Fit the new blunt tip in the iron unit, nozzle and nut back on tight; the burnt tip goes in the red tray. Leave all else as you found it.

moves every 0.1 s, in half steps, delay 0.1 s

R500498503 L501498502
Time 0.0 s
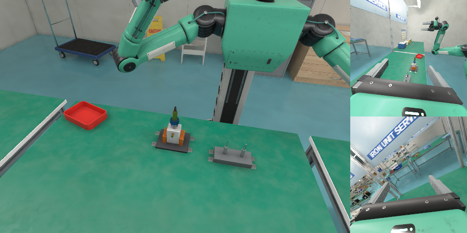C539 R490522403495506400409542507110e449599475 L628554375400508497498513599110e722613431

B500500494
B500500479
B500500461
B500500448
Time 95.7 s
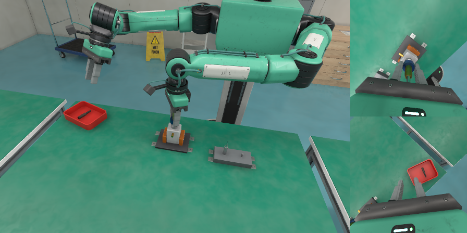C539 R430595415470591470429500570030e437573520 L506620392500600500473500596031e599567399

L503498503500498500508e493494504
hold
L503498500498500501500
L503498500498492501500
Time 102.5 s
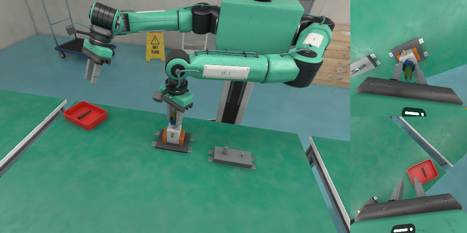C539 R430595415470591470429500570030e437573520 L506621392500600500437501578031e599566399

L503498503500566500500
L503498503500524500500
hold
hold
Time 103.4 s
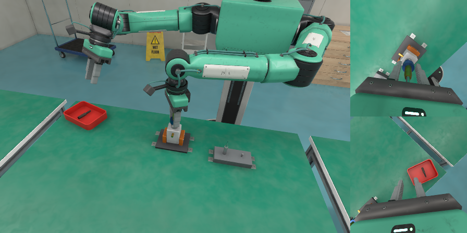C539 R430595415470591470429500570030e437573520 L506621392501600500473500596039e599566400

L501498502501454502500
L503498503501414502500
L504498502500394500500e497502503
L504498502500388500500
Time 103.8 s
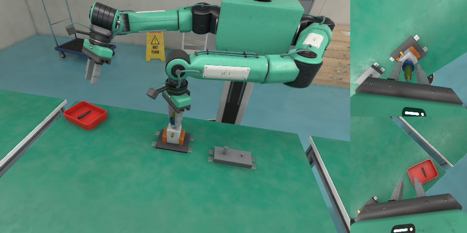C539 R430595415470591470429500570030e437573519 L506621392500600500444500583039e599567399

L501496502500388500500
L501498502500388500500e491500505
L501498502500388500500
L504498502500388500500
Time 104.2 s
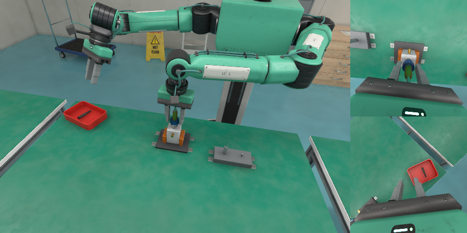C539 R430595415470591470429500570030e437573519 L506621392500600500401500515039e599567399

L504498502500388500500e493504504
L503498500500388500500
L501496502500388500500
L503498503501388502500e497504503
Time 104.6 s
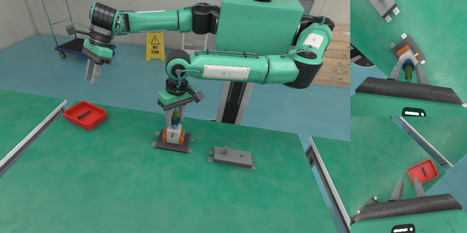C539 R430595415470591470429500570030e437574519 L506621392500600499422500438039e599567399

L504498502501388502500
L506498500500388500500
L503498500502390499500e490504506
L501498502502390499500
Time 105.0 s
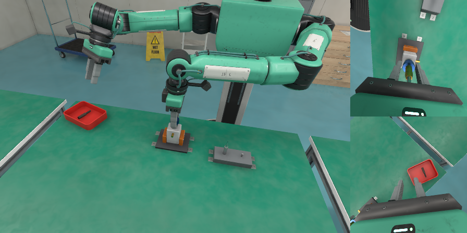C539 R430595415470591470429500570030e437573520 L506621392500600499493499400039e599569399

L503498503500388500500e493500504
L503498503500388500500
L503496500501388502500
L503496500501388502500e497506503
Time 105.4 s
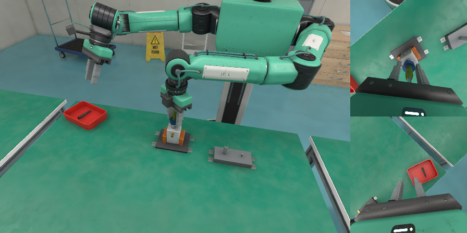C539 R430595415470591470429500570030e437574519 L506621392501600500568499426039e599569400

L504498502500388500500
L504498502500388500500
L503500503500388500500e495506504
L501498502500388500500
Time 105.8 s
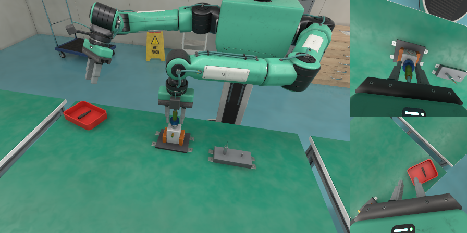C539 R430595415470591470429500570030e437573520 L506621392500600500600500500039e599570400

L501496502500388500500
L504498502500388500500e500504503
L504498502500388500500
L503498500500396500500
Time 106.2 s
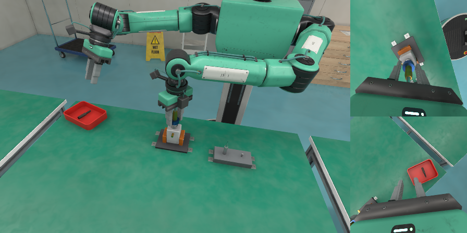C539 R430595415470591470429500570030e437574519 L506621393500600500568500573039e599571400

L501498502500434500500
hold
hold
L504498502498500501480
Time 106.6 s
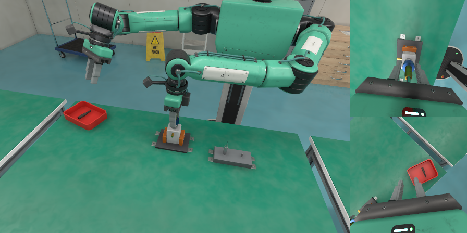C539 R430595415470591470429500570030e437574519 L506621392501600500524500597039e598572400

hold
hold
hold
L503498503500508500500
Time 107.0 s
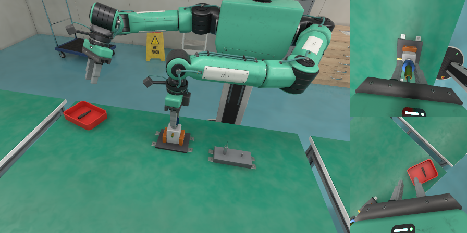C539 R430595415470591470429500570030e437574519 L506621392500600499524501597031e599572400

L503498503500546500500e497492503
L503498503500586500500
L503498503500606500500
L504498502500610500500
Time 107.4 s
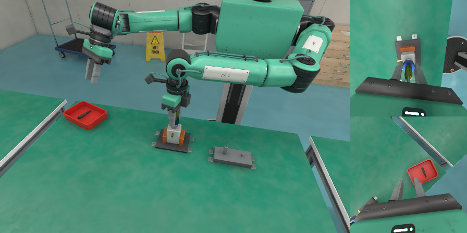C539 R430595415470591470429500570030e437574519 L506621392500600499554500584031e599571400

L504498502500612500500e494492502
L504498502500612500500
L503498503500610500500
L503498503500610500500
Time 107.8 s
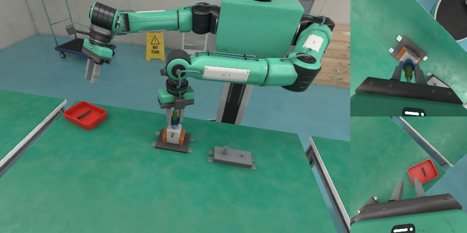C539 R430595415470591470429500570030e437573520 L506621392500600500598500519031e599570399

L503498503500610500500e495494504
L503498503498612501500
L503498503498612501500
L503498503498610501500e494496502
